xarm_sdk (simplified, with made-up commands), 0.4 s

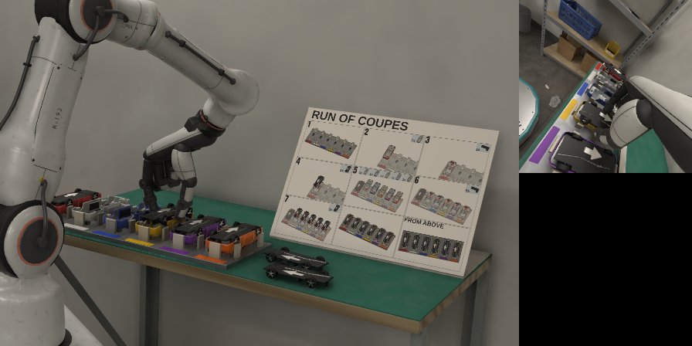R 448 285 53, -1 1 -100, -46 89 1, 26, tips 21 35 176, 21 100 178, 9 64 89, -14 61 80, -31 59 72. Base. Camera -260 -1224 497, 51 83 -21, 86 -51 5
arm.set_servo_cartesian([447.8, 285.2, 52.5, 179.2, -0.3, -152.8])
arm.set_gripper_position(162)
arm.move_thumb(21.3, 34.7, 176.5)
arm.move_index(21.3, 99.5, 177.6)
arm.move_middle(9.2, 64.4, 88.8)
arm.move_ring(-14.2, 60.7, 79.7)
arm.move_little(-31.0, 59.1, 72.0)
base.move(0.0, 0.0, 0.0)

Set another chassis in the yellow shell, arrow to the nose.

arm.set_servo_cartesian([447.9, 285.1, 51.8, 179.3, -0.2, -152.8])
arm.set_gripper_position(173)
arm.move_thumb(21.2, 33.6, 176.5)
arm.move_index(21.2, 100.5, 177.6)
arm.move_middle(9.2, 63.9, 89.4)
arm.move_ring(-14.6, 60.7, 79.6)
arm.move_little(-30.3, 58.7, 72.4)
base.move(0.1, 0.0, 0.0)
